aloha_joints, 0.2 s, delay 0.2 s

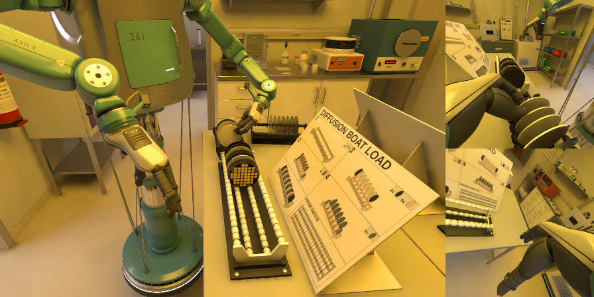R joints 85 56 -113 106 36 -48 78, 487 -274 213, 0 0 -100, 100 0 0, 96, tips 15 -12 123, 21 106 124, 4 106 125. L joints 5 52 -33 83 114 -59 -44, 281 242 105, -47 -53 -71, -75 67 0, 0, tips 15 -40 124, 21 -53 125, 5 -54 125. Torso joints 519. Base. Camera 818 -456 517, -57 65 -50, 75 66 1
[0.083, 0.900, -0.576, 1.456, 1.996, -1.030, -0.760, 0.00, 0.015, -0.040, 0.124, 0.021, -0.053, 0.125, 0.005, -0.054, 0.125, 1.476, 0.970, -1.979, 1.857, 0.632, -0.841, 1.370, 1.00, 0.015, -0.012, 0.123, 0.021, 0.106, 0.124, 0.004, 0.106, 0.125, 0.519, 0.000, 0.000, 0.000]

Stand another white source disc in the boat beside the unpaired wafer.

[-0.012, 1.017, -0.509, 1.633, 2.094, -0.935, -0.728, 0.00, 0.016, -0.049, 0.121, 0.021, -0.046, 0.123, 0.005, -0.050, 0.124, 1.475, 0.970, -1.979, 1.857, 0.630, -0.842, 1.371, 1.00, 0.015, -0.012, 0.123, 0.021, 0.106, 0.124, 0.004, 0.106, 0.125, 0.519, 0.000, 0.000, 0.000]
